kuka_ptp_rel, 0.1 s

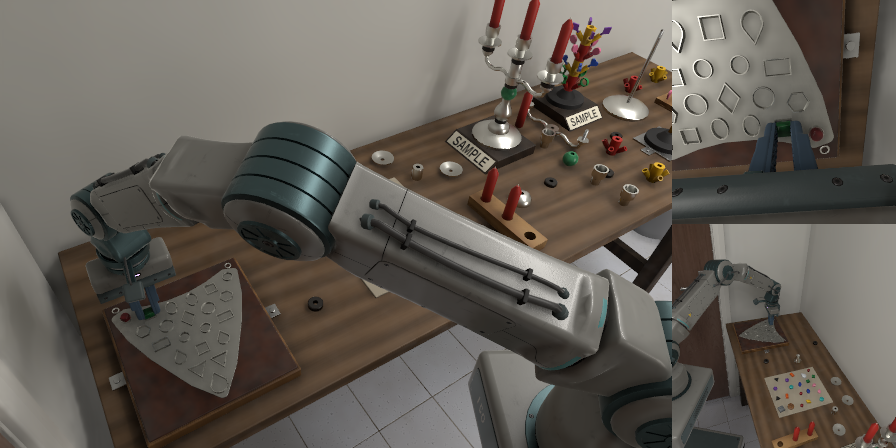R joints 15 63 -19 66 22 54 25, 654 -274 45, 0 1 -100, 88 47 1, 14. Torso joints 517. Base. Camera 381 229 746, -4 -70 -71, -100 3 2

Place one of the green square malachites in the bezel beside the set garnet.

PTP_REL {A1 -0.02, A2 0.11, A3 0.00, A4 -0.12, A5 0.00, A6 0.02, A7 0.06}
GRIP(0.0)
